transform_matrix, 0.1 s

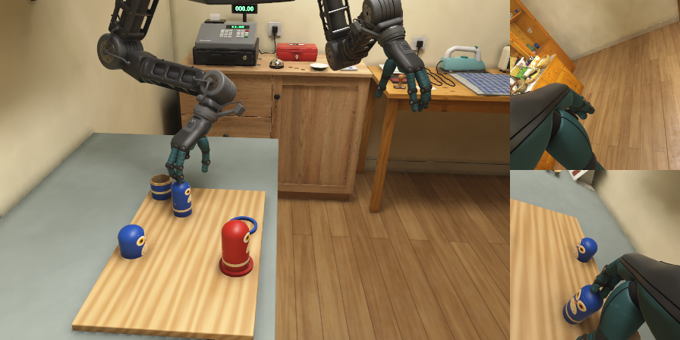R 268 -308 923, 1 -1 -100, 22 -97 1, 62, tips 15 8 124, 24 85 125, 6 85 124, -10 41 65. L 491 145 1104, 0 0 -100, -100 0 0, 96, tips 15 12 123, 21 -106 124, 4 -106 125, -13 -107 122. Base. Camera 1116 -647 1405, -75 47 -47, 52 85 1
right matrix: 0.975 0.222 0.006 0.268 0.222 -0.975 -0.010 -0.308 0.004 0.011 -1.000 0.923; gripper: 0.062; thumb: 0.015 0.008 0.124; index: 0.024 0.085 0.125; middle: 0.006 0.085 0.124; ring: -0.010 0.041 0.065
left matrix: 0.000 -1.000 0.001 0.491 -1.000 0.000 -0.001 0.145 0.001 -0.001 -1.000 1.104; gripper: 0.096; thumb: 0.015 0.012 0.123; index: 0.021 -0.106 0.124; middle: 0.004 -0.106 0.125; ring: -0.013 -0.107 0.122
base: 0.000 0.000 0.000

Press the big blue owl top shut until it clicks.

right matrix: 0.975 0.224 -0.005 0.261 0.224 -0.975 0.008 -0.302 -0.003 -0.009 -1.000 0.908; index: 0.024 0.085 0.126; middle: 0.007 0.085 0.125; ring: -0.010 0.041 0.066
left matrix: 0.000 -1.000 0.000 0.490 -1.000 0.000 0.000 0.146 0.000 0.000 -1.000 1.104
